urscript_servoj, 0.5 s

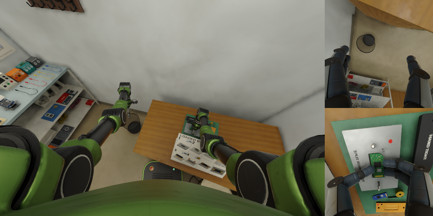R joints 11 20 45 7 -102 5, 477 -276 21, 6 4 -100, 95 -31 4, 16, tips 0 -17 128, 12 16 130, -12 16 130. L joints 8 39 37 -6 -116 -9, 595 304 157, 0 0 -100, -100 0 0, 126, tips 0 75 145, 12 -74 147, -12 -74 147. Torso joints 775. Base. Camera 103 2 1016, 52 2 -86, 3 -100 0
servoj([0.1905, 0.3492, 0.7810, 0.1209, -1.7768, 0.0830]) # right
rq_move(223) # right
set_thumb([0.000, -0.017, 0.128]) # right
set_index([0.012, 0.016, 0.130]) # right
set_middle([-0.012, 0.016, 0.130]) # right
servoj([0.1426, 0.6812, 0.6507, -0.1014, -2.0226, -0.1542]) # left
rq_move(0) # left
set_thumb([0.000, 0.075, 0.145]) # left
set_index([0.012, -0.074, 0.147]) # left
set_middle([-0.012, -0.074, 0.147]) # left
set_torso([0.775])
set_base([0.000, 0.000, 0.0000])

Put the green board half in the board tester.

servoj([0.1762, 0.3483, 0.7780, 0.1011, -1.7773, 0.1115]) # right
rq_move(253) # right
set_thumb([0.000, -0.012, 0.126]) # right
set_index([0.012, 0.013, 0.129]) # right
set_middle([-0.012, 0.012, 0.129]) # right
set_base([0.000, 0.000, 0.0002])
